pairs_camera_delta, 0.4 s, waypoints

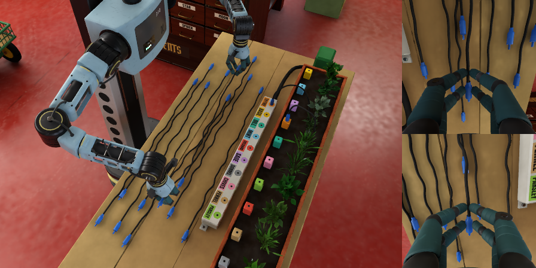R -120 205 1246, 8 51 85, 84 43 -34, 2, tips 19 -10 130, 19 8 129, -19 12 130, -19 -12 130. L 153 -276 1597, -3 64 77, -88 -38 29, 2, tips 18 8 132, 19 -10 132, -19 -13 131, -19 11 131. Base. Camera 1202, 0 -59 -81

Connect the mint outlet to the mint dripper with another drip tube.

R: position x=+76 y=-77 z=-29 rotation rx=+17.6 ry=+22.1 rz=+2.5 grip=-2 thumb thumb_x=+0 thumb_y=+8 thumb_z=-4 index index_x=+0 index_y=-13 index_z=-6 middle middle_x=+0 middle_y=-16 middle_z=-7 ring ring_x=+0 ring_y=+17 ring_z=-8 | L: position x=+73 y=-60 z=-42 rotation rx=-11.5 ry=-11.4 rz=-7.3 grip=-2 thumb thumb_x=+0 thumb_y=-16 thumb_z=-8 index index_x=+0 index_y=+23 index_z=-12 middle middle_x=+0 middle_y=+22 middle_z=-11 ring ring_x=+0 ring_y=-21 ring_z=-10 | base forward=+0 left=+0 turn_left=+0.0
